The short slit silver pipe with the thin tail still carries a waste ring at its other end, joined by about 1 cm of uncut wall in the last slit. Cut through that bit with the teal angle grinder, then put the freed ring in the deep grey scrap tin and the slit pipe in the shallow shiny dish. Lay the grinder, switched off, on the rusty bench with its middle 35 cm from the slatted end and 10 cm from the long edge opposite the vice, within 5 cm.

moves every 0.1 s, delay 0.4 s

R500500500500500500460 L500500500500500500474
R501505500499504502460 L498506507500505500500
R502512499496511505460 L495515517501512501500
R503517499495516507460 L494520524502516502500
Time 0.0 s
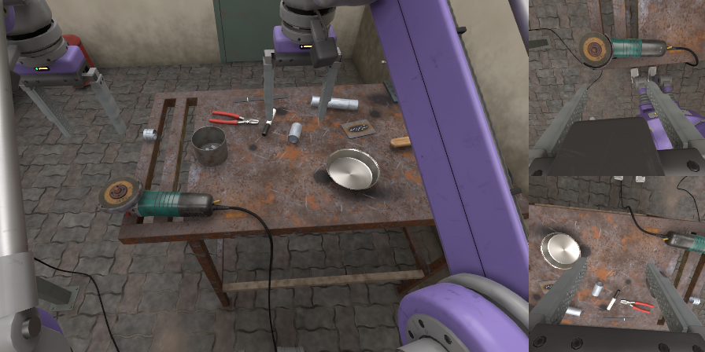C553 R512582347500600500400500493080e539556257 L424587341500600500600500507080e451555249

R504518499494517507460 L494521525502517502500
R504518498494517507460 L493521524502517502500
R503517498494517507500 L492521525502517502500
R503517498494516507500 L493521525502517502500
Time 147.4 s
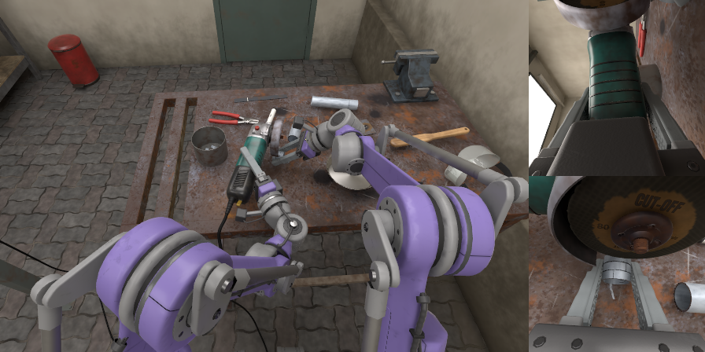C553 R507663391434572522528496596035e544571287 L485643374455501589499600499060e476568272

hold
hold
hold
hold
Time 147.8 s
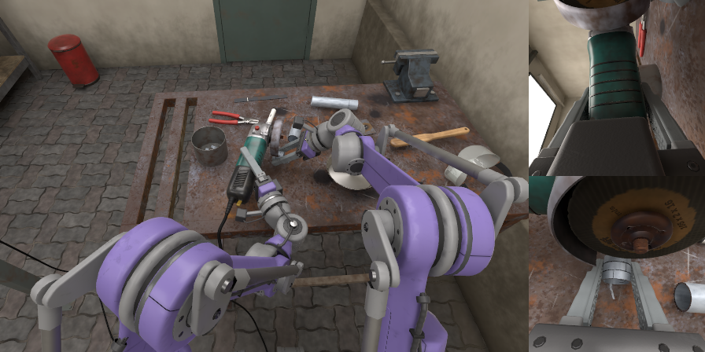C553 R507663391434572522528496596035e544571287 L485643374455501589499600499060e476568272

hold
hold
hold
hold
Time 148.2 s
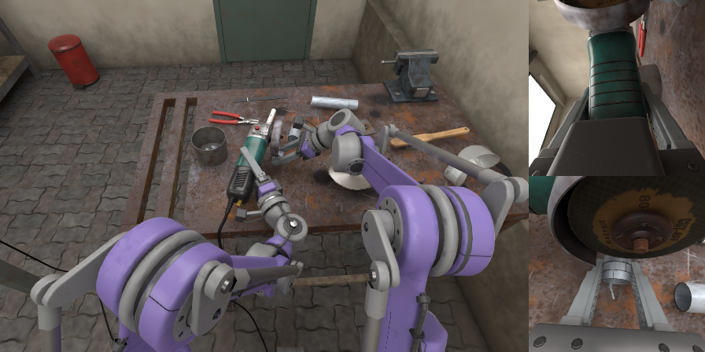C553 R507663391434572522528496596035e544571287 L485643374455501589499600499060e476568272

hold
hold
L499497495
L498497491502499501500
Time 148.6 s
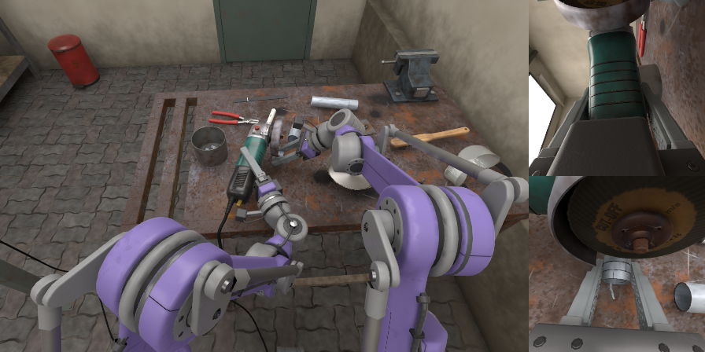C554 R513667391434572522527496596035e550574287 L490646374455501589499600499060e482571272

L498498490
L499499491502500501500
L499499494
L500500498501500500500
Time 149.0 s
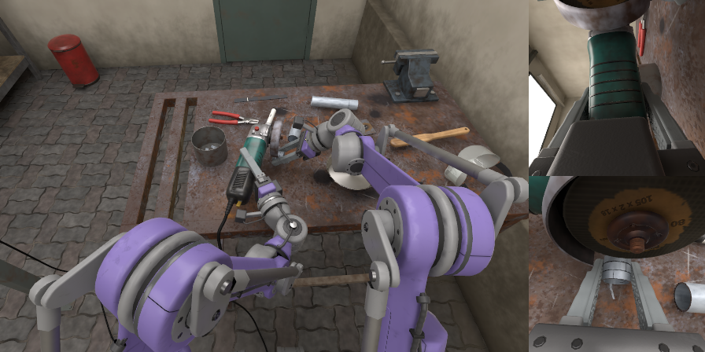C554 R513667391434572521527497596035e550574287 L490646373454500589499600499060e482571272

L500500499
L500500499
hold
L499498498
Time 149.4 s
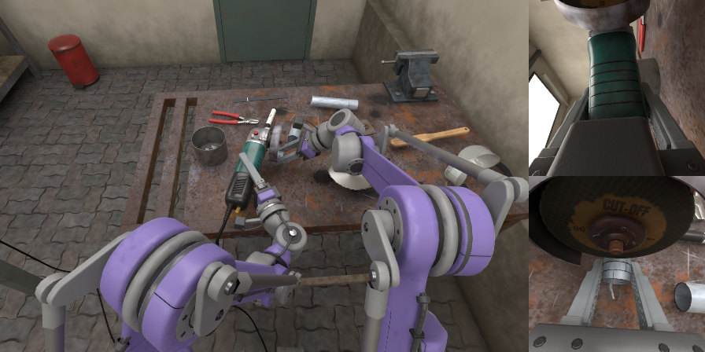C554 R513667391434572522527496596035e550574287 L489647370454498589497600500060e483571272

hold
hold
hold
L500498498
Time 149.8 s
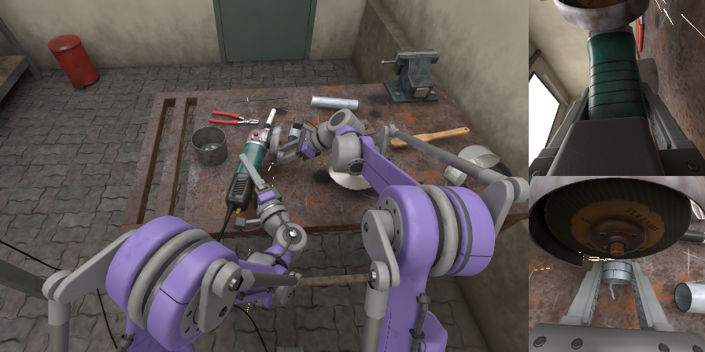C553 R507663391434572522528496596035e544571287 L484644370454498589497600500061e478569273

hold
hold
hold
L500496498
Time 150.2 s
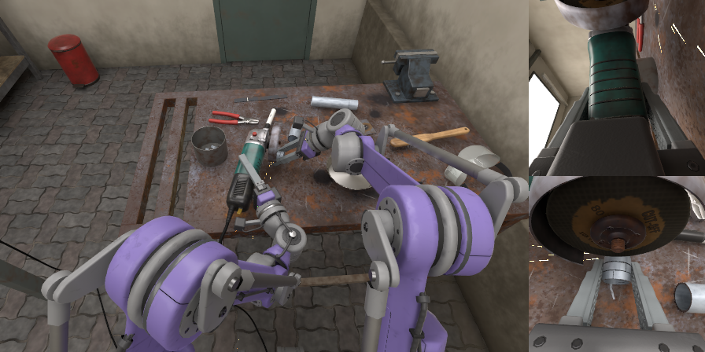C553 R507663391434572522528496596035e544571287 L484644369454498589497600500061e478569273

L500493498
L499489499
L496489500
L495492501
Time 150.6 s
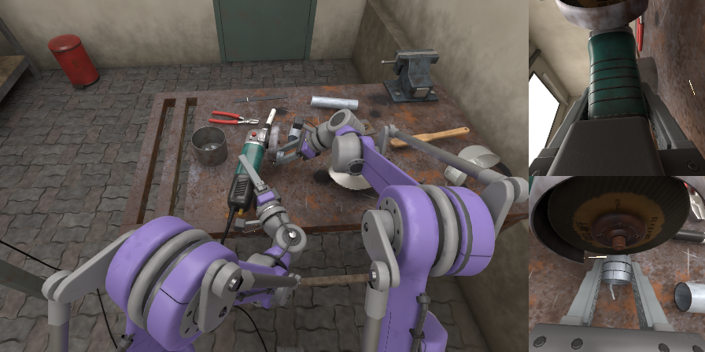C553 R507663391434572522528496596036e544571287 L484644369454498589497600500061e478569273

L496494501
L499496500
hold
hold
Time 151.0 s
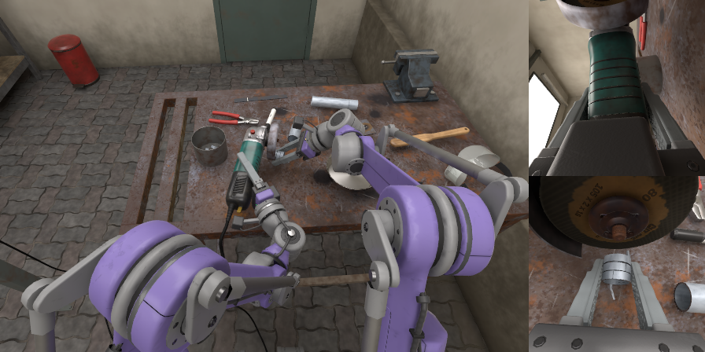C554 R513667391434572522527496596035e550574287 L488645369454499589496600499060e481570271

hold
hold
hold
hold
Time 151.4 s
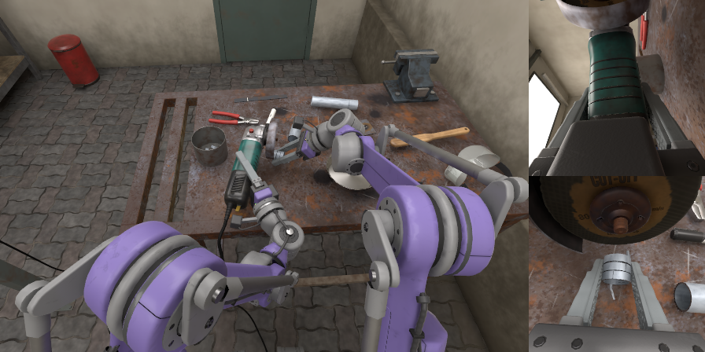C554 R513667391434572522527496596035e550574287 L487644370454499589496600500060e481570270

hold
hold
hold
hold
